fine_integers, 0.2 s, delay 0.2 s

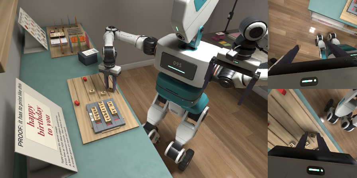R 304 -346 40, 0 0 -100, -29 96 0, 41. L 280 265 335, 0 0 -100, 0 -100 0, 128. Base. Camera 928 330 779, -61 -48 -63, -64 76 5
30435,-34587,3966,4589,-31033,-36,4076,28037,26473,33503,31406,0,31,12800,0,0,0

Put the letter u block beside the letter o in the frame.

30429,-34591,3690,4633,-31036,-33,76,28038,26472,33503,31406,0,29,12800,-21,2,-1
